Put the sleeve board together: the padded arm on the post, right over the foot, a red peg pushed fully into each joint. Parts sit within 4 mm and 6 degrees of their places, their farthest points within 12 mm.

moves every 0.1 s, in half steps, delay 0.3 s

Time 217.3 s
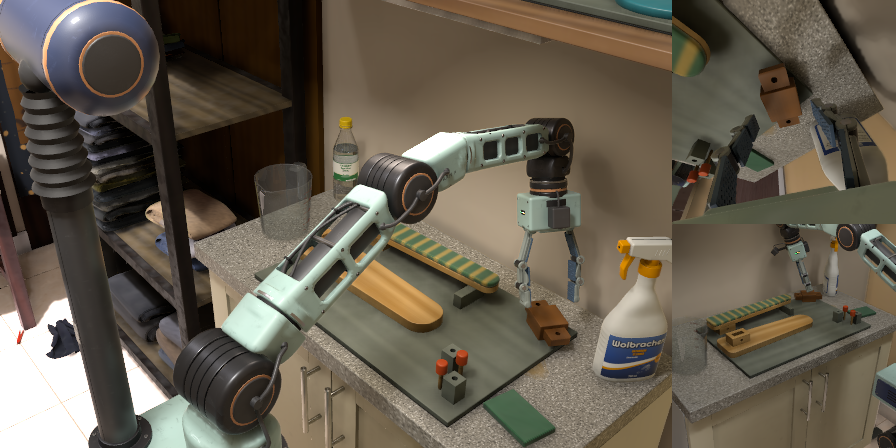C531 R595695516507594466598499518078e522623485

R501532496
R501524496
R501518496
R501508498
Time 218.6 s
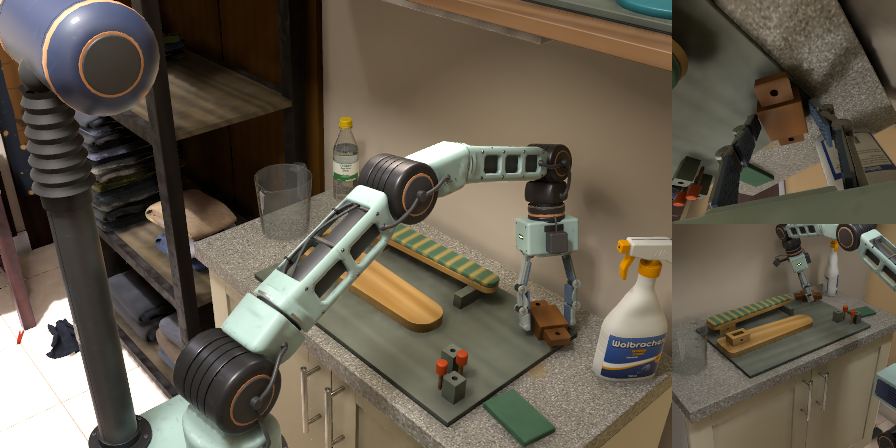C531 R595706514507594466598499518067e522624485

R500500500500500500490
R500500500500500500490
hold
hold
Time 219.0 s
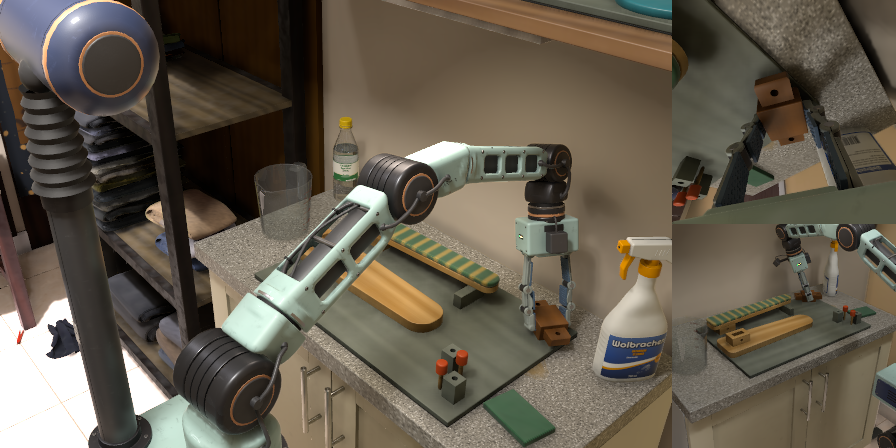C531 R595706514507594466598499518053e522624485

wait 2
R500484500504500498500
R497468500507502498500
R477452500510506497500
R453448499511508496500
R424452500511506496500
R406462502510504497500
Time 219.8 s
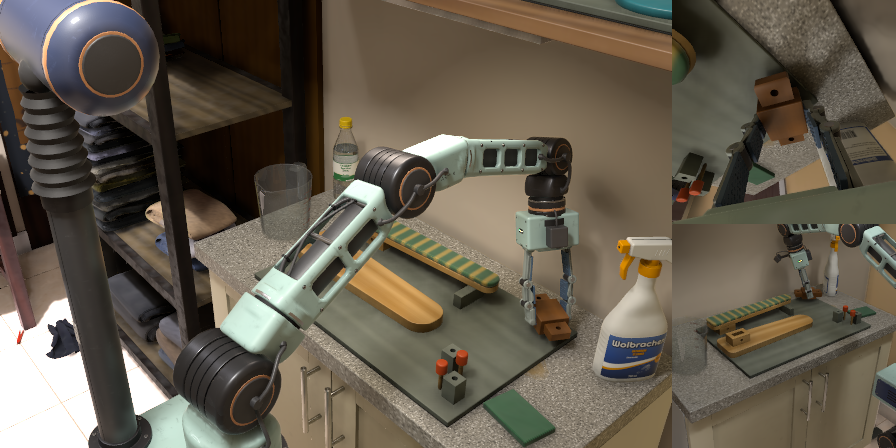C531 R594701514508595469599497516053e521620484

R398470506510506497500
R397472510511506498500
R401474518514508498500
R403474529516510495500
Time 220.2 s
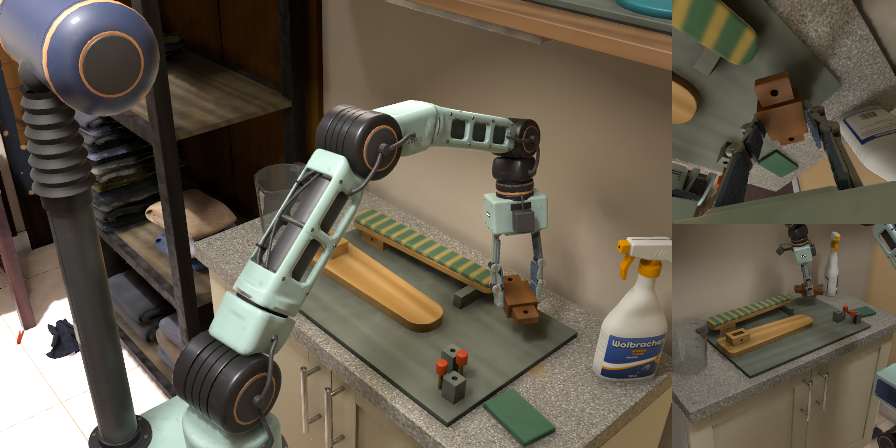C531 R580693515510597476599493512053e507602477

R407474540520512493500
R411476548523514493500
R413476555526514492500
R415476559529514492500
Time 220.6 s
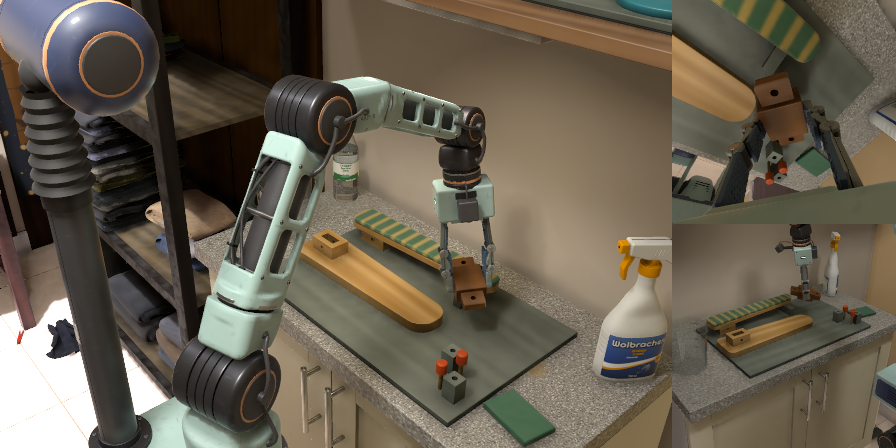C531 R555686520513598488599487504053e492588468

R415476559530516490500
R418480558530516490500
R422482556530516490500
R430484552530516490500
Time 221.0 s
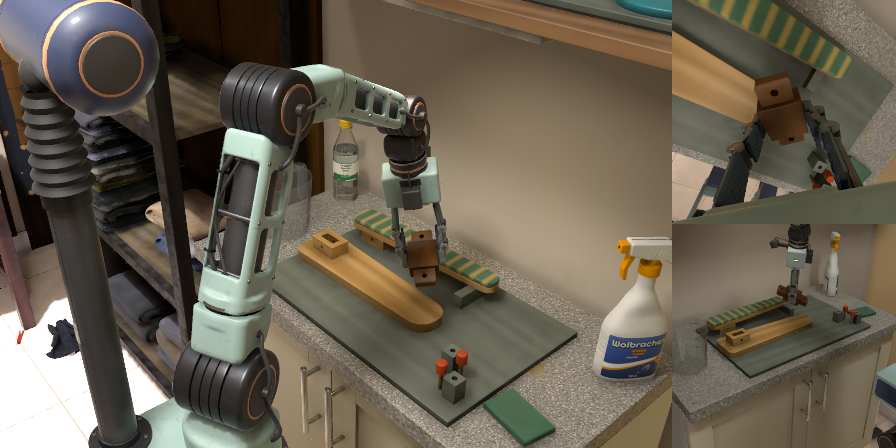C531 R539682530519598505598481492053e479581459

R437486550530516490500
R440490550530516490500
R447492547531516489500
R452494544531518489500
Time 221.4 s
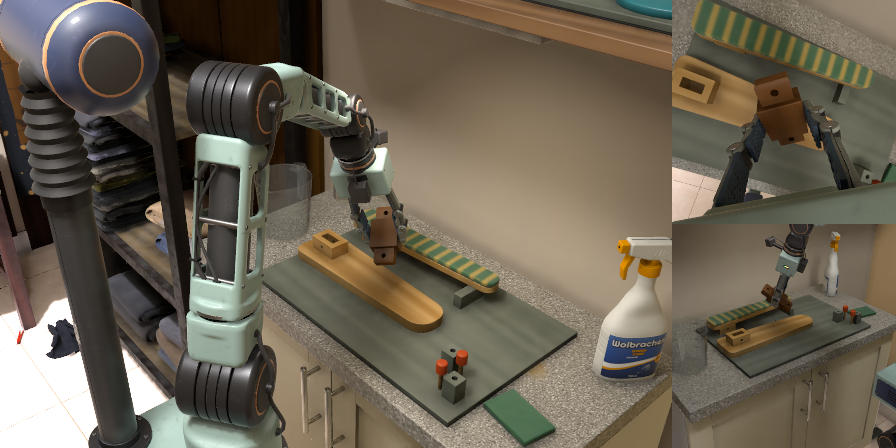C531 R521678543529593524594477475053e471577451

R457498540531518489500
R464500538531518489500
R469502537532516487500e470506523
R473504535534518488500
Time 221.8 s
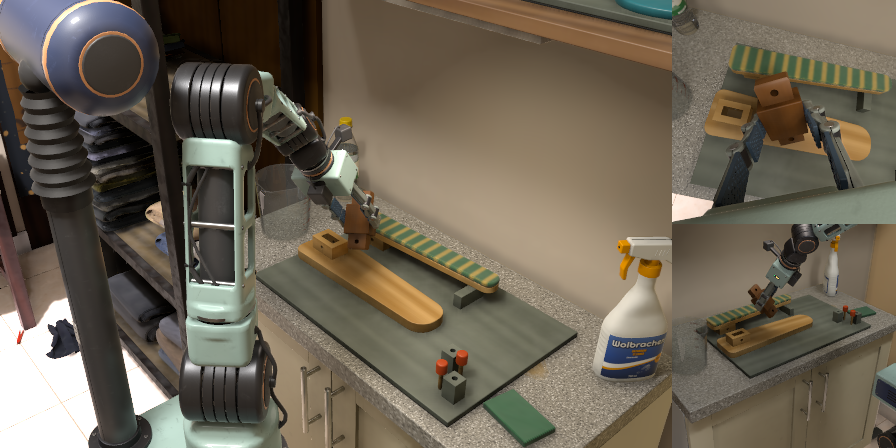C531 R508676554542581542587478457053e466576449

R472504534534518488500
R475504533534518488500
R473504535534516488500
R475508533533516490500
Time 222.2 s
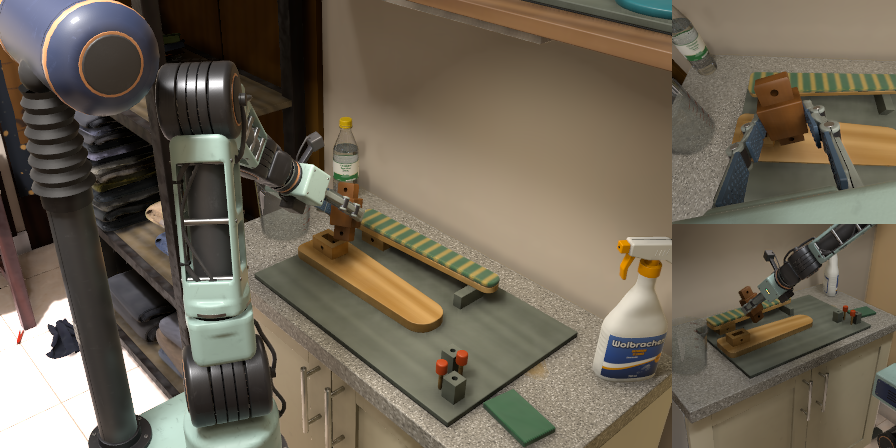C531 R500677562554565553579482441053e460578454

R479514527531516489500
R483518520528514489500
R490520510523510493500
R498518503515506496500
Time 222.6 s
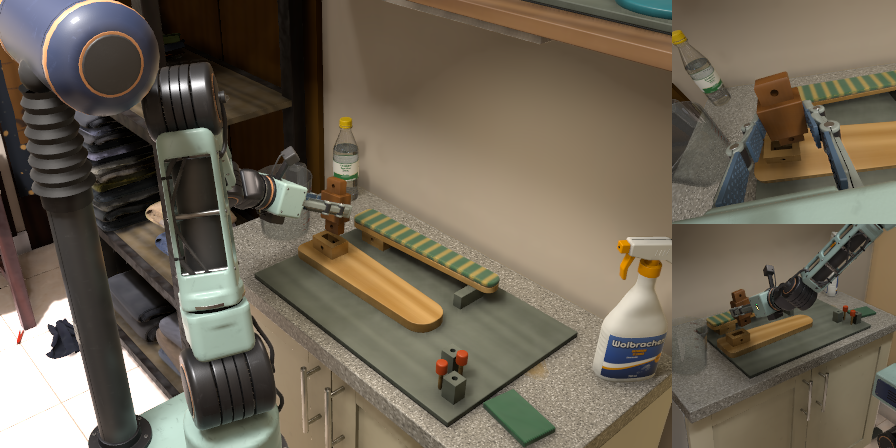C531 R495679569566546559569492429053e452582465

R500510500507504498500
R501502498
R501500498
hold
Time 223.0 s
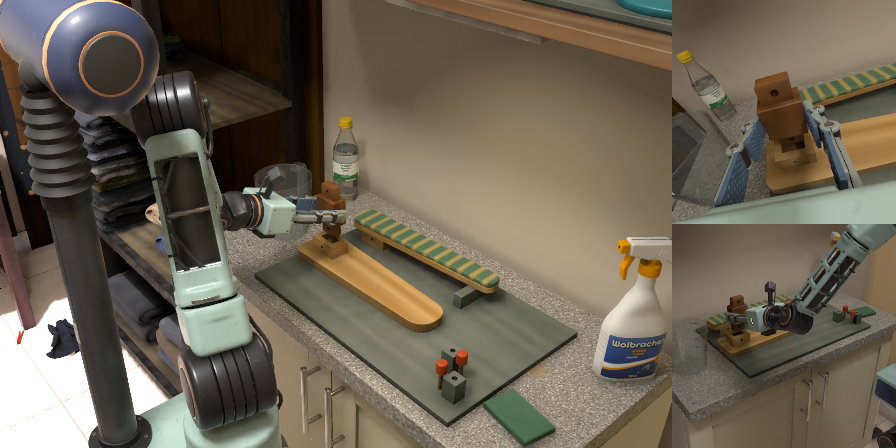C531 R493683571572534560564499423053e444589475

hold
R497502500499498502500
R494506501498498503500
R496508499
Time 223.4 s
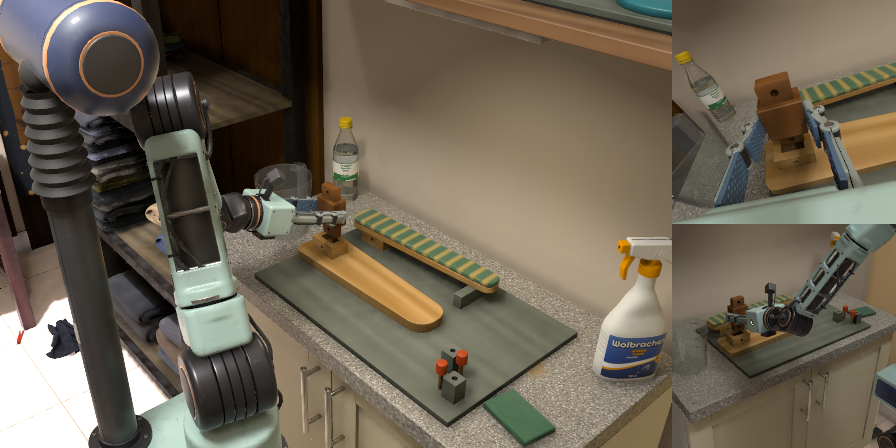C531 R493683571573533560564499423053e444590476

R497510500
R500514500
R500516500
R500522500
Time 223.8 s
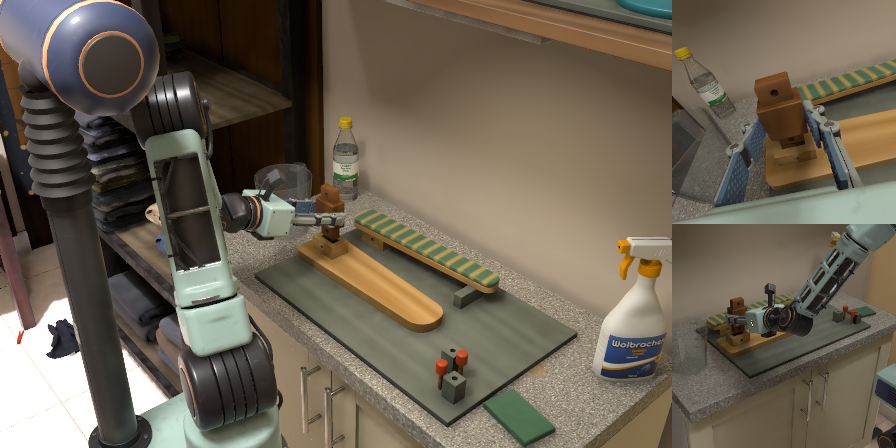C531 R493684571572535560564499423053e444590476

R500526500
R500534500
R500534500
R500524500
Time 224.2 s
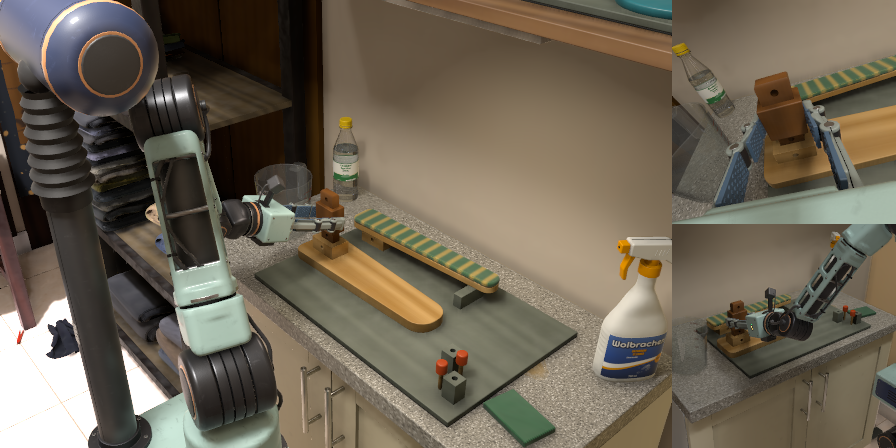C531 R492687571572534560564500423053e443591478

hold
hold
R500518500
R500526500
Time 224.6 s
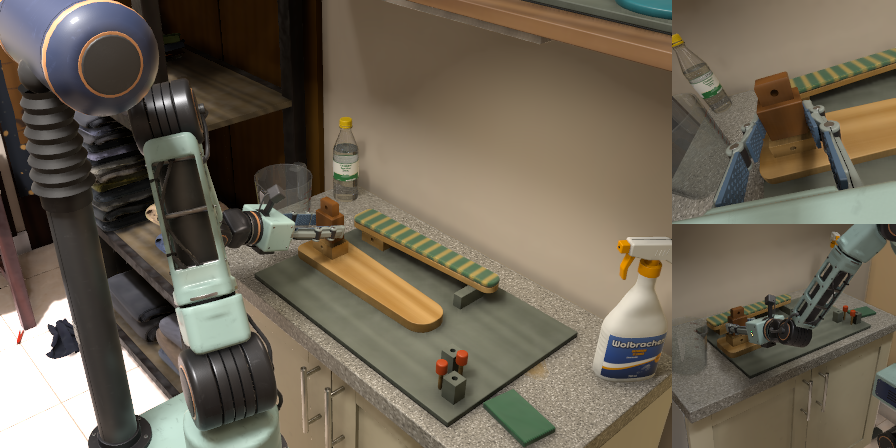C531 R492692571572534560564500423053e442594481

R500522500
R500518500
R500510500
R500504500
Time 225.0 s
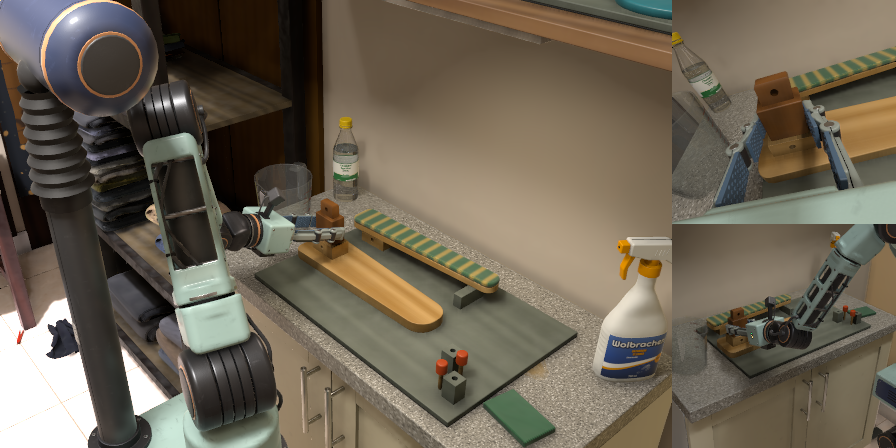C531 R492693571572533560564500423053e441595482

R500502500
hold
hold
R500502500499500502521
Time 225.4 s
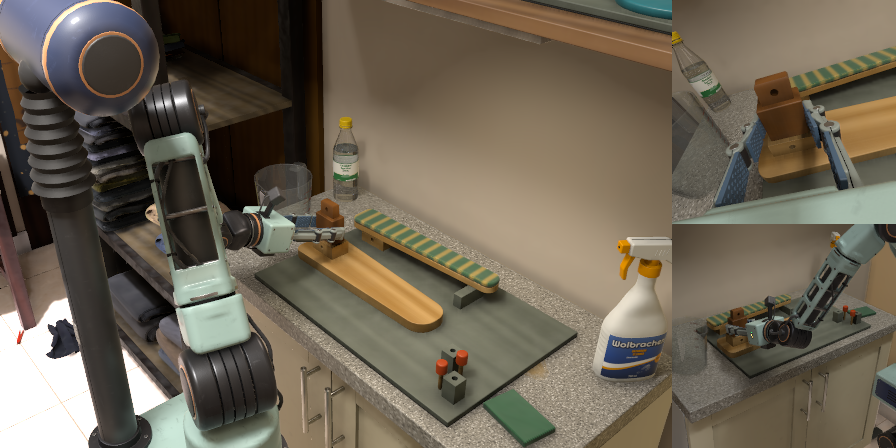C531 R492693571572534560564500423053e442595482

hold
hold
hold
hold
hold
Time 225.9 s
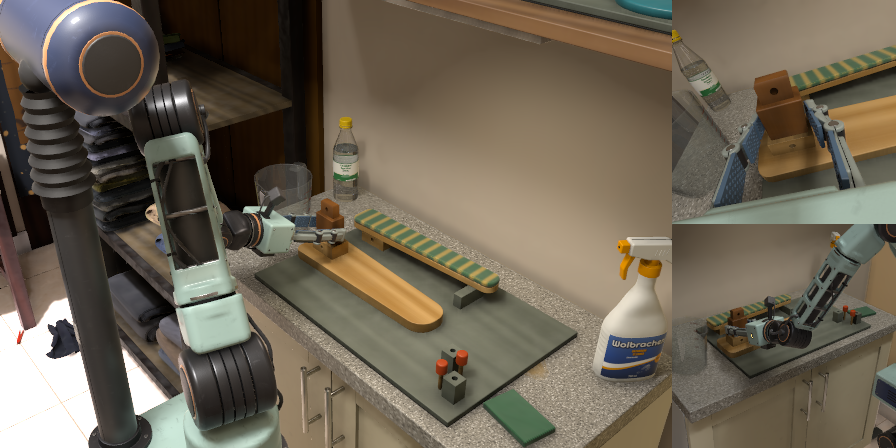C531 R492693571572535560564500423060e442595482

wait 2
R489496492499500502500
R477490480496500502500
R464480465492498507500
R457474455487498510500
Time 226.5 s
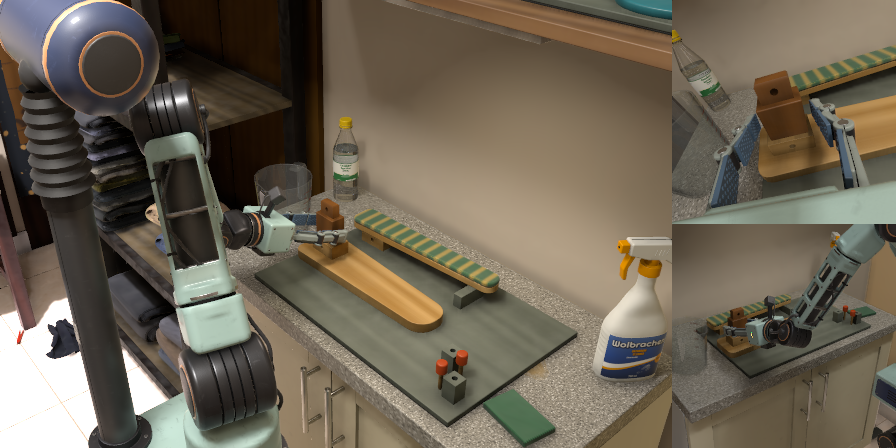C531 R492693571572535560564500423074e442594482

R477472455482498514500
R503474462476498519500
R524476465472498521500
R528476466470496523500
